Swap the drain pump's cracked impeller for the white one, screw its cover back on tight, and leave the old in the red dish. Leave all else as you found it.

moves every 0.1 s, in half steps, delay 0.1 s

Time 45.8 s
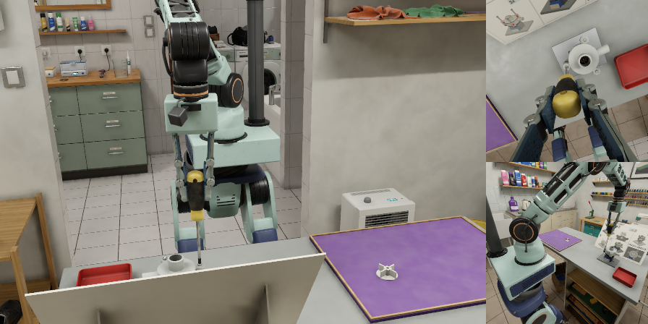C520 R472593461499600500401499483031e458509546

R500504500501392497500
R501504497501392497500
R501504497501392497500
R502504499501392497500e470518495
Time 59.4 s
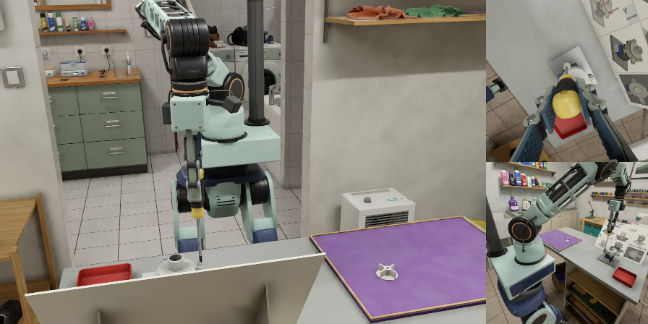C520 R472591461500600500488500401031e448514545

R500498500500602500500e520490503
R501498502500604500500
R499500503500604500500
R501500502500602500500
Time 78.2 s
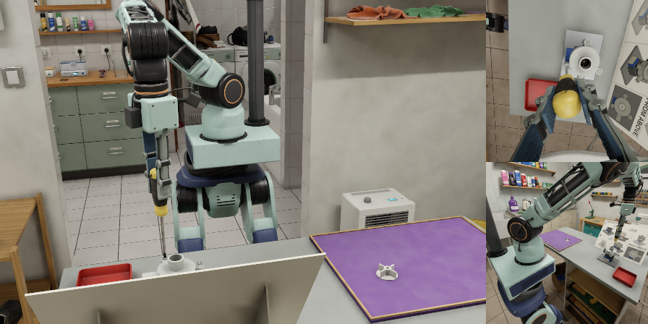C520 R453593467499600500559501420031e434516552

hold
R502498499499508498500e496502502
R502492499499524498500e499498503
R502490499499556498500e511488503
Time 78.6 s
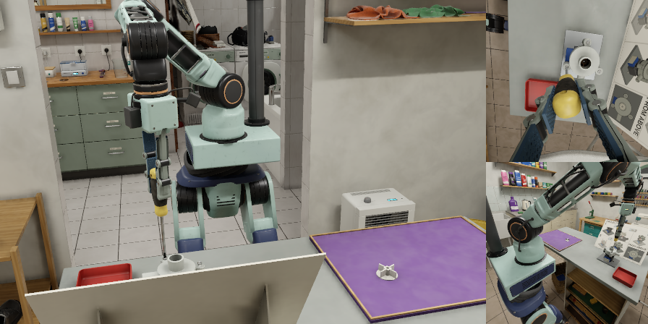C520 R453593467499600500556500417031e433516552

R501494502500588500500e518480504
R501498502500600500500
R500500500500602500500
R500498500500604500500
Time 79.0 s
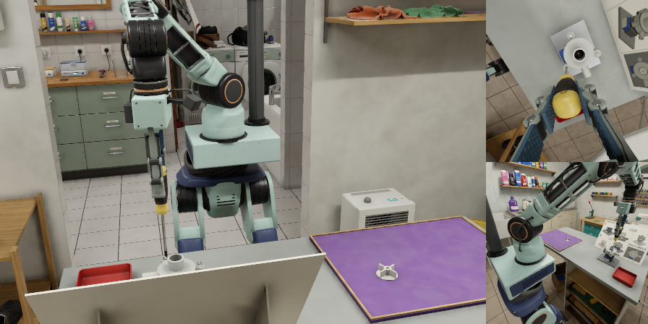C520 R453592467500600500494500400031e437513553

R500498500500602500500
R500500500500602500500e521488501
R501500502500602500500
R500500500500604500500
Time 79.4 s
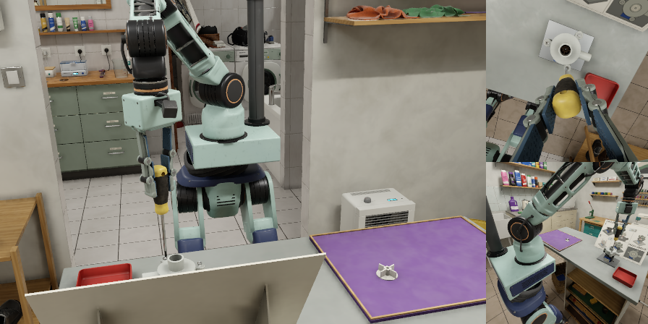C520 R453592467500600500426500433031e442509553

R500498500500602500500
R500500500500602500500
R500500500500604500500e520492499
R501500502500604500500
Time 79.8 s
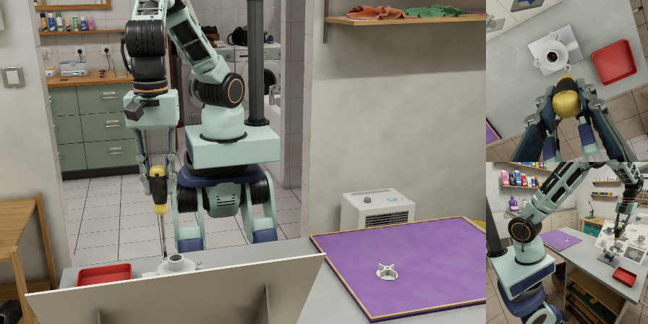C520 R453592467500600500400500505031e448506553

R500498500500602500500
R500498500500602500500
R500500500500602500500
R500500500500602500500e517494498
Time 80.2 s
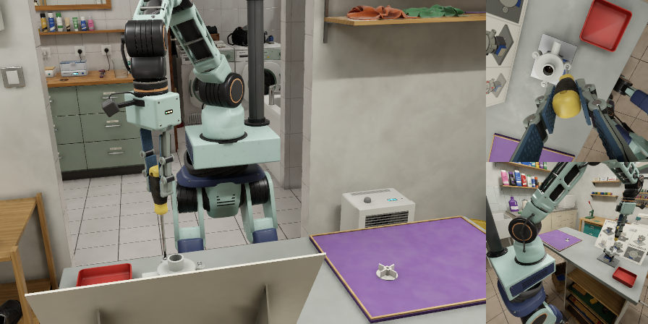C520 R453592467500600500433500574031e453504553

R502500499500602500500
R500500500500604500500
R502500499500604500500
R500498500500602500500
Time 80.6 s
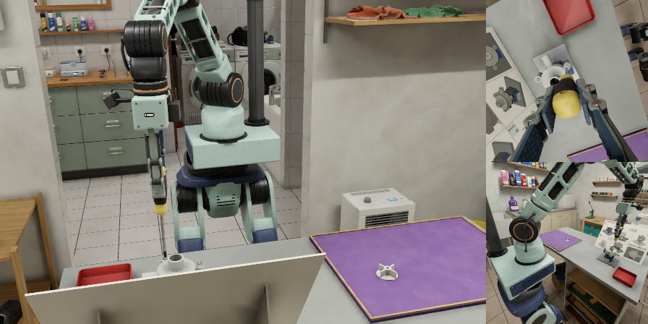C520 R453592467500600500504500600031e458503553

R500498500500602500500e517498498
R500500500501604502500
R498502501501596502500
R500506500500560500500
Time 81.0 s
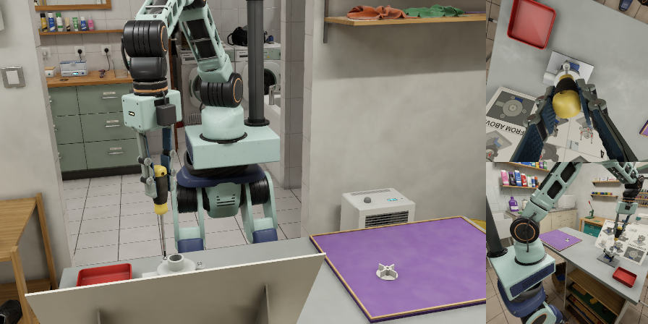C520 R453592467500600500573500568031e462502552

R500512500500514500500
R500510500500458500500
R500506500500416500500e477502503
R500506500500398500500
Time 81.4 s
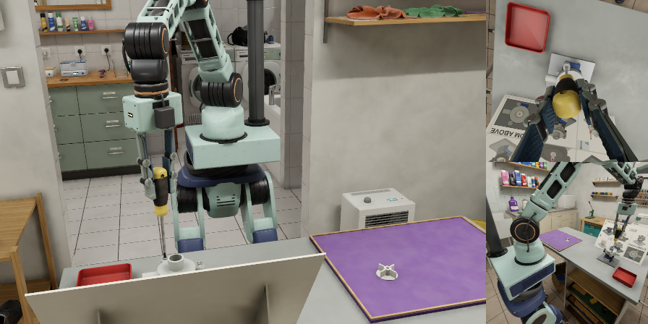C520 R453593467500600500570500572031e463502552

R500506500499394498500
R500506500499392498500
R499506498500392500500
R499506498500392500500e471508501
